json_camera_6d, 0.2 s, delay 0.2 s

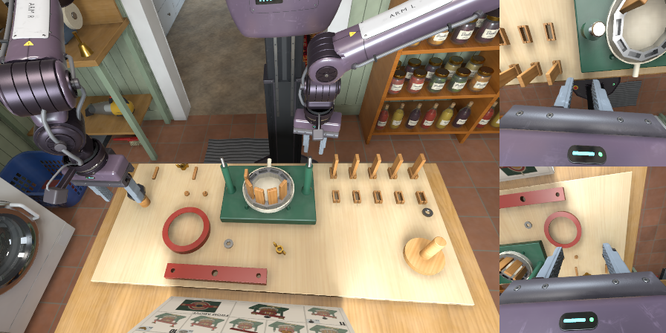R -282 65 602, 11 60 79, -99 -2 15, 65. L 179 -51 756, 11 60 79, -96 -14 24, 30. Base. Camera 728, -11 -60 -79
{"right": {"position": [-0.282, 0.065, 0.602], "rotation": [-0.110, 0.799, -0.591, -0.988, -0.023, 0.154], "gripper": 0.065}, "left": {"position": [0.179, -0.051, 0.756], "rotation": [-0.253, 0.787, -0.563, -0.962, -0.140, 0.236], "gripper": 0.030}, "base": [0.000, 0.000, 0.000]}

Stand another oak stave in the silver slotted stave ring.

{"right": {"position": [-0.281, 0.066, 0.601], "rotation": [-0.111, 0.799, -0.592, -0.988, -0.023, 0.153], "gripper": 0.065}, "left": {"position": [0.248, -0.041, 0.765], "rotation": [-0.075, 0.801, -0.594, -0.991, 0.005, 0.132], "gripper": 0.030}, "base": [0.000, 0.000, 0.000]}
